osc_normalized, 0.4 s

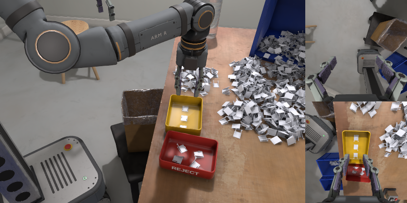R 475 -431 879, 0 0 -100, 71 -70 0, 40. L 532 216 864, 0 0 -100, 0 -100 0, 106. Camera 80 -826 1339, 41 61 -68, 82 -57 -1

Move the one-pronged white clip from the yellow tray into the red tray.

[-0.003, 0.002, -0.215, 0.000, 0.000, 0.000, 0.25, -0.003, 0.001, -0.215, 0.000, 0.000, 0.000, -1.00]
